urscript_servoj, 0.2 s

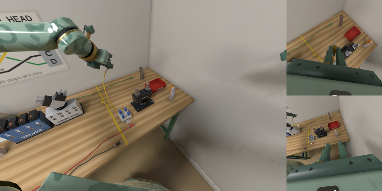R joints 88 82 -43 114 -97 92 -29, 429 -328 1335, 58 50 -65, 65 -76 0, 26. L joints 131 56 -118 118 -126 68 41, 535 242 1202, 66 -9 -74, -15 -99 -1, 13. Torso joints 395. Base. Camera 128 13 1434, 70 10 -71, 14 -99 0
servoj([1.5423, 1.4352, -0.7567, 1.9916, -1.6899, 1.6057, -0.5145]) # right
rq_move(196) # right
servoj([2.2849, 0.9709, -2.0638, 2.0628, -2.1990, 1.1953, 0.7171]) # left
rq_move(226) # left
set_torso([0.395])
set_base([0.000, 0.000, 0.0000])

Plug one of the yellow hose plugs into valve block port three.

servoj([1.5427, 1.4354, -0.7565, 1.9930, -1.6903, 1.6054, -0.5131]) # right
rq_move(255) # left
set_base([-0.018, -0.014, 0.1198])
